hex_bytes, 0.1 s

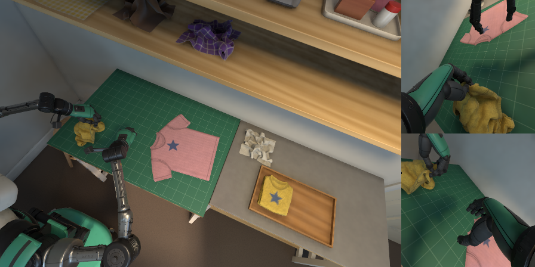R -249 868 406, -1 99 14, -2 -14 99, 70, tips 15 4 124, 21 89 125, 4 89 125, -12 89 122, -27 89 109. L -432 892 510, 1 100 0, -93 0 -37, 0, tips 11 -55 118, 24 -54 124, 4 -63 128, -12 -52 122, -28 -54 109. Base. Camera 1007, 10 87 48, 99 -12 0

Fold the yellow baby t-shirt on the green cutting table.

8008008008008008004568008008008008008008008008008008008008008008008127DD7C6800800800FFF800800800800800800800800800800800800800800800800800800
